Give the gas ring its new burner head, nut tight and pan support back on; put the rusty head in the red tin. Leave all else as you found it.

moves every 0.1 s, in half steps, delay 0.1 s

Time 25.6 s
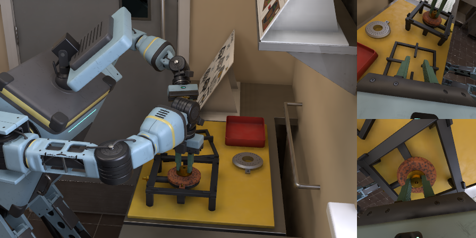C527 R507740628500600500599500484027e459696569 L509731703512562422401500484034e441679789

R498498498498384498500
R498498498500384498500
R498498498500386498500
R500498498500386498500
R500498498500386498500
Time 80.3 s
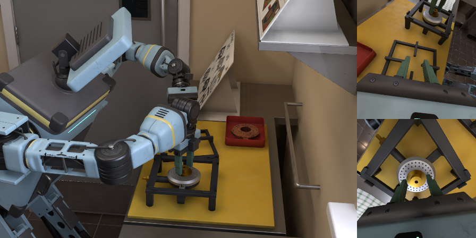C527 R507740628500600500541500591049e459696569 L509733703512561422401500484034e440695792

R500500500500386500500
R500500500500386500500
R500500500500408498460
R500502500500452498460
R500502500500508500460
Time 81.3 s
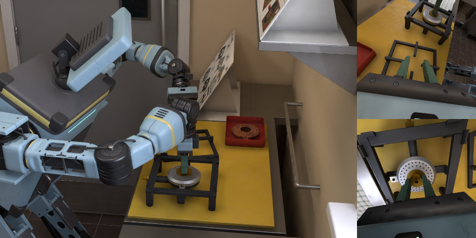C527 R507740628500600500520500598029e459696569 L509733703512561422401500484034e440695792

R500502500500614502500
R500502500500614502500
R500502500500614502500
R500502500500614502500
R500502500502616502500
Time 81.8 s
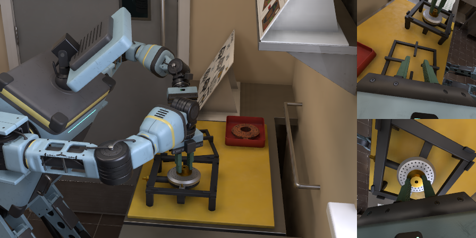C527 R507740628500600500596500530029e459696569 L509733703512561422401500484034e440695792

R500502500502616502500
R500502500502614502500
R500502500500614502500
R500502500500614502500
R500504500502614502500
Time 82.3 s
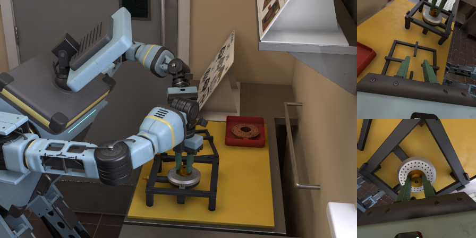C527 R507740628500600500572499430029e459696569 L509733703512561422401500484034e440695792

R500504500502614502500
R500504500502614502500
R500504500502614502500
R500504500502614502500
R500504500502614500500
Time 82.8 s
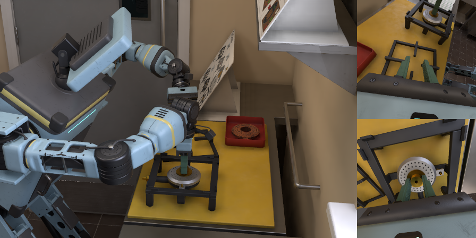C527 R507740628500600499474499404029e459696569 L509733703512561422401500484034e440695792

R500504500502614500500
R500504500502614500500
R500504500502616500500
R500504500502614500500
R500504500502600500500
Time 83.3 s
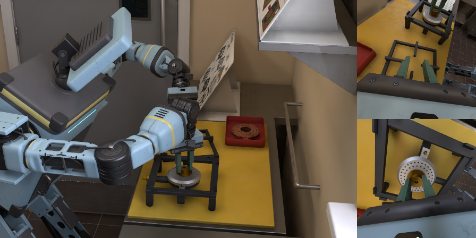C527 R507740628500600500406500467029e459696569 L509733703512561422401500484034e440695792

R498504500502558500500
hold
R498504500500502502500
hold
hold
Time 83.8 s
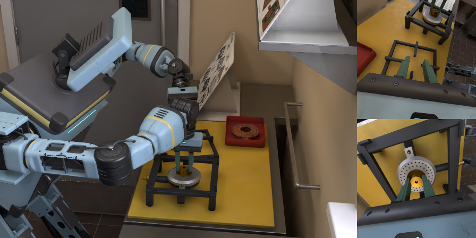C527 R507740628501600500401501513029e459696569 L509733703512561422401500484034e440695792

R498502500500498500520
R498502500500492500500
R498500500500452500500
R500500500500408500500
R500500500498388500500
R500500500498384498500
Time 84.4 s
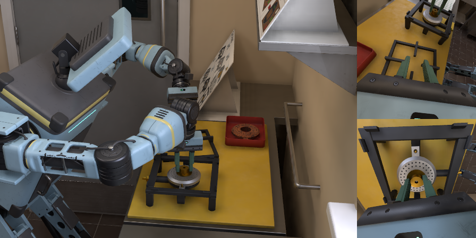C527 R507740628500600500405500469046e459697569 L509733703512561422401500484034e440695792

R500500500500384498500
R500500500500386500500
R500500500500386500500
R500500500500386498500
R500500500500386498500
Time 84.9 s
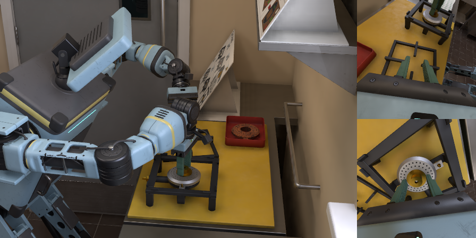C527 R507740628500600500482500402049e459697569 L509733703512561422401500484034e440695792

R500500500500386498500
R500500500500386498500
R500500500498386498500
R500500500498386500500
R500498500500386500500
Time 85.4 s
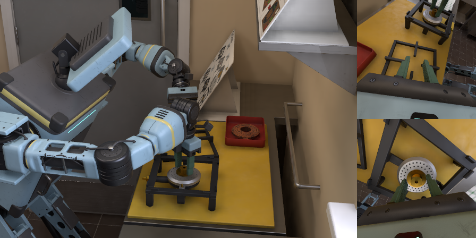C527 R507740628500600500577500437049e459696569 L509733703512561422401500484034e440695792

R500500500500386500500
R500500500500386498500
R500500500500386498500
R502500498500386500500
R502500500500386500500
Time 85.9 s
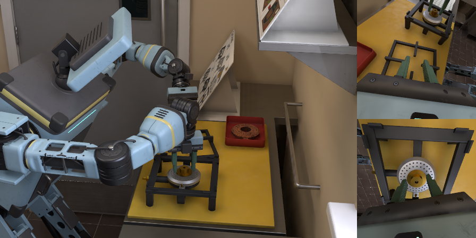C527 R507740628500600500593500537049e459697569 L509733703512561422401500484034e440695792

R500500500500386498500
R500500500500386498500
R500500500498386498500
R500500500498386500500
R500500500500386500500
